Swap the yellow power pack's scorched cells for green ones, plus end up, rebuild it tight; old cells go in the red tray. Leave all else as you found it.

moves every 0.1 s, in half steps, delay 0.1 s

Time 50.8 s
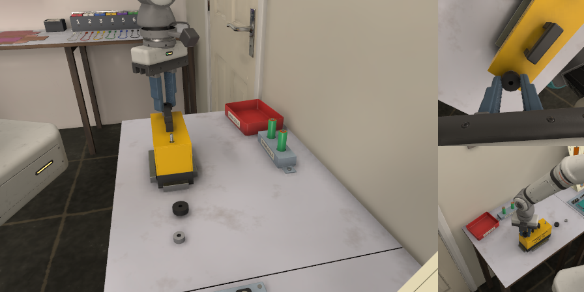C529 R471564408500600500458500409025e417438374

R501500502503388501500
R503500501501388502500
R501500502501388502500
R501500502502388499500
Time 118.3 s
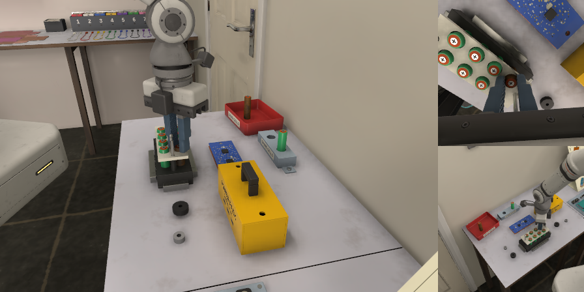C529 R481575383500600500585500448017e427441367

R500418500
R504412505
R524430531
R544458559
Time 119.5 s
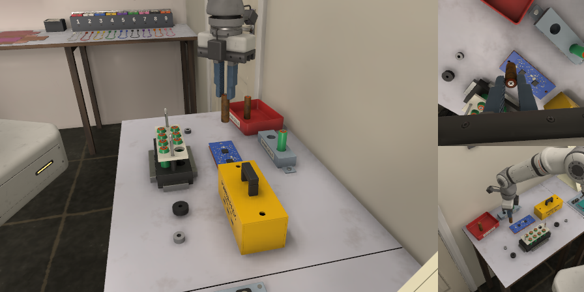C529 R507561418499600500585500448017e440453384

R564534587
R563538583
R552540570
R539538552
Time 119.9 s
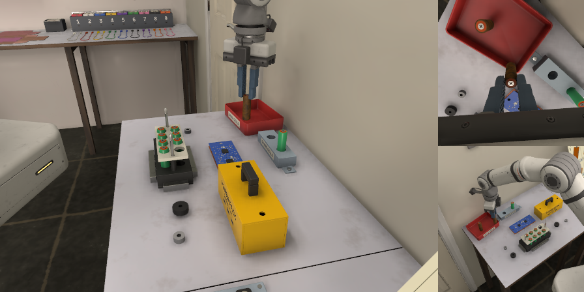C529 R520568435499600500585501448017e450468394

R520534528
R506530508500500500511
R500518500
hold
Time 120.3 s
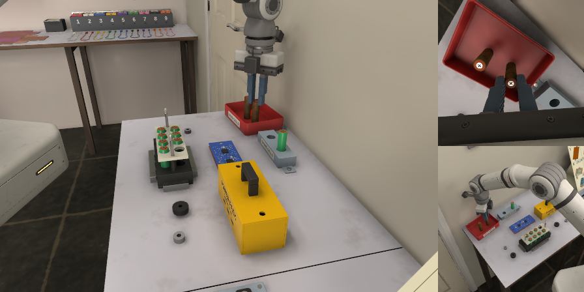C529 R523575440499600500585501448023e454474397

hold
hold
hold
hold
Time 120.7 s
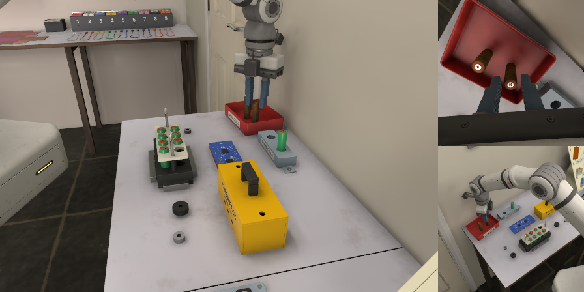C529 R523576440499600500585500448028e454473397

R500488500
R500474496499500498503
R506462471
R514458442500500500500
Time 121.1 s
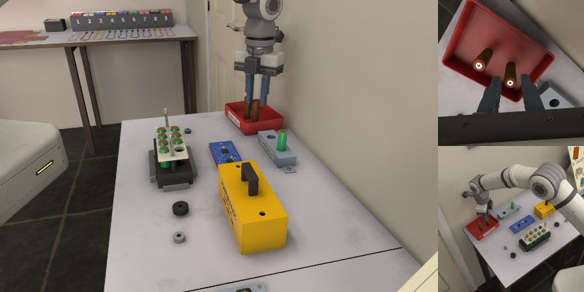C529 R523572440500600500585500448031e453471396

R523464415
R525472401
R525482397
R527486396
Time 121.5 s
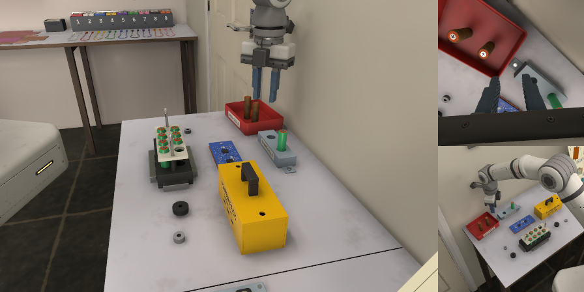C529 R528566422500600500585500448031e453465385

R528496397
R524502404
R517512430
R509514460
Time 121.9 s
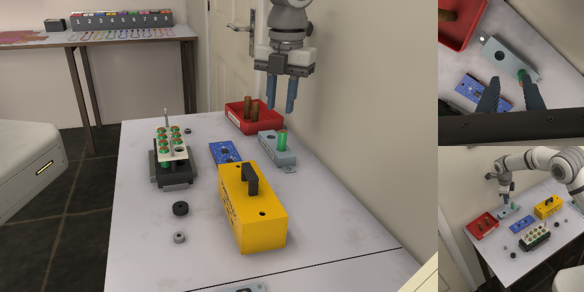C529 R533565402500600500585500448031e455464376

R504512485
hold
R499500498
hold
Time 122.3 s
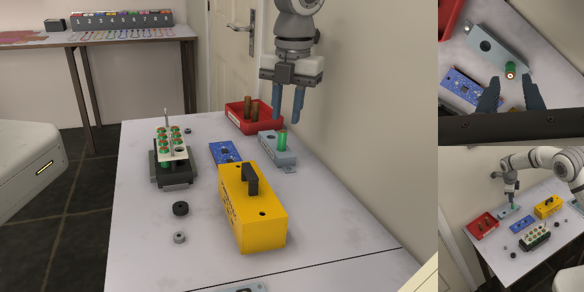C529 R534567399500600500585500448031e456464375

R500502500
R497518499
R495534498
R495538498
R497528499
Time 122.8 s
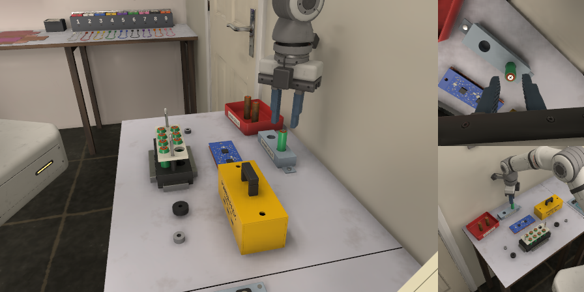C529 R534572398500600500585500448031e457466376

R500514500
hold
hold
R500498500500500500469
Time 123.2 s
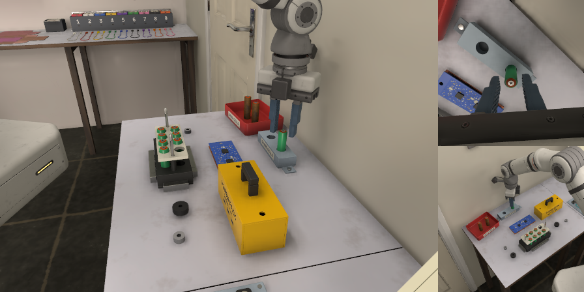C529 R534574398500600500585500448031e458467376

hold
hold
R500500500
hold
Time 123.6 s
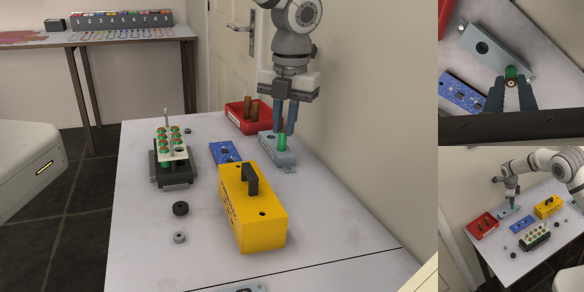C529 R534574398500600500585500448017e458467376

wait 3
R500490500
R500478500
R500464500
R495456498
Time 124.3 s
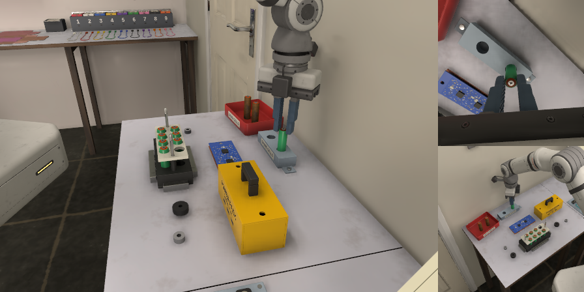C529 R534572398500600500585500448017e457465376

R470452492
R440452482
R414456475
R404462471
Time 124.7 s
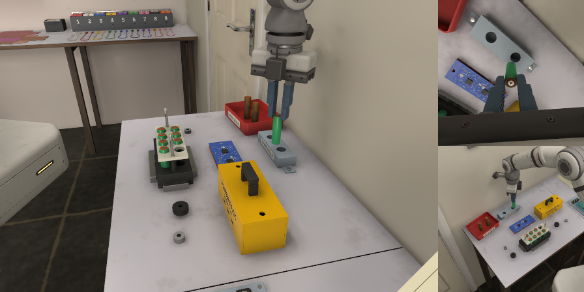C529 R526562396500600500585500448017e447455373

R397470470
R394474469
R393480467
R394484469
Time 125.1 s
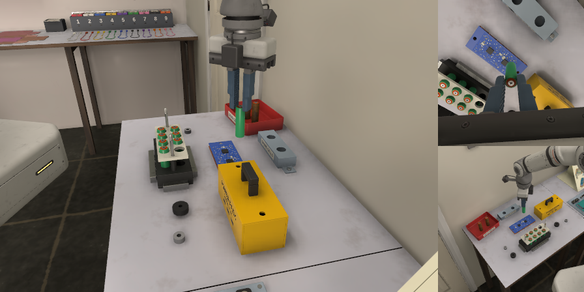C529 R505556390501600500585499448017e430442368

R397488470
R404494471
R427504478
R455510486
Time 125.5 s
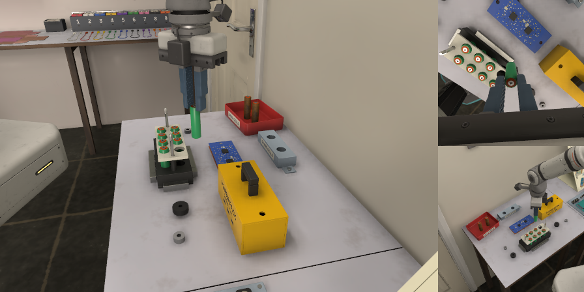C529 R485555384500600500585500448017e416436363

R482510495
hold
hold
hold
